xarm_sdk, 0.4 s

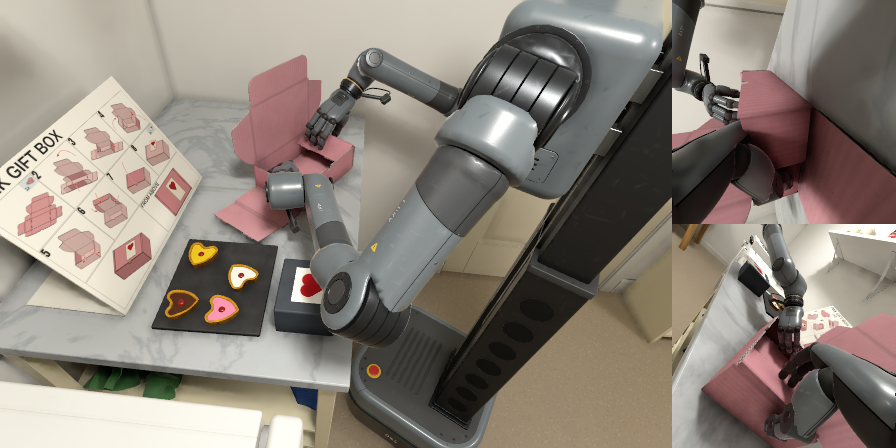R 516 -92 69, 23 18 -96, 4 98 19, 52, tips 17 12 124, 27 81 125, 6 80 125, -16 81 121. L 541 112 26, 79 -5 -62, 5 100 -1, 0, tips 14 -37 122, 24 -51 123, 6 -51 123, -13 -50 120. Base. Camera 33 660 646, 35 -61 -71, -84 -55 6
right.set_servo_cartesian([515.5, -92.0, 69.5, 168.6, 12.5, 175.4])
right.set_gripper_position(459)
right.move_thumb(17.0, 12.2, 123.5)
right.move_index(26.7, 81.3, 124.6)
right.move_middle(5.6, 79.8, 124.7)
right.move_ring(-15.6, 80.8, 121.3)
left.set_servo_cartesian([541.2, 112.4, 25.8, -178.9, 51.9, 178.0])
left.set_gripper_position(0)
left.move_thumb(14.3, -37.3, 122.0)
left.move_index(23.9, -50.9, 123.4)
left.move_middle(5.6, -50.7, 123.2)
left.move_ring(-12.9, -50.3, 120.2)
base.move(0.0, 0.0, 0.0)

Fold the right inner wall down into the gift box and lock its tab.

right.set_servo_cartesian([524.3, -92.1, 52.8, 178.4, 26.5, 177.0])
right.set_gripper_position(364)
right.move_thumb(17.2, 20.9, 122.8)
right.move_index(26.7, 77.1, 124.0)
right.move_middle(5.6, 77.6, 124.2)
right.move_ring(-15.6, 74.3, 121.3)
left.set_servo_cartesian([542.9, 114.9, 10.6, -179.4, 52.2, 177.5])
left.move_thumb(20.7, -64.0, 110.0)
left.move_index(22.9, -37.2, 116.9)
left.move_middle(5.6, -44.5, 120.0)
left.move_ring(-13.0, -47.7, 118.6)
